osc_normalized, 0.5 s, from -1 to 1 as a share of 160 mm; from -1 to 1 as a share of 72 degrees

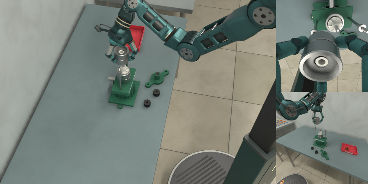R 490 254 301, 0 0 -100, 11 -99 0, 53, tips 0 -35 152, 29 17 152, -32 18 152. Base. Camera -369 773 1363, 50 -35 -79, -57 -82 0

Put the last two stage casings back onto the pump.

[0.173, -0.148, -0.170, 0.002, 0.005, 0.073, 0.48, 0.000, 0.000, 0.000, 0.008, -0.004, 0.002, 0.000, 0.000, 0.000, 0.000, 0.000, 0.000]
